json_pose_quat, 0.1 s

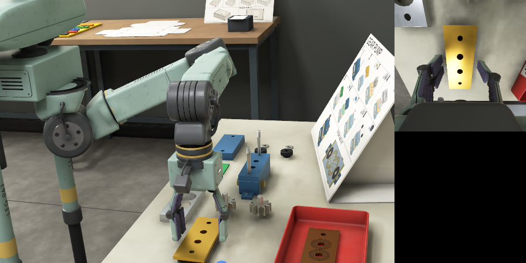R 611 -221 891, 0 0 -100, 100 0 0, 72. Base. Camera 920 -1076 1406, -31 89 -34, 95 31 -7
{"arm": {"position": [0.611, -0.221, 0.891], "rotation": [0.000, 0.706, 0.709, 0.000], "gripper": 0.072}, "base": [0.000, 0.000, 0.000]}

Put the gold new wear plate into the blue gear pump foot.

{"arm": {"position": [0.611, -0.221, 0.888], "rotation": [0.002, 0.706, 0.709, 0.000]}}
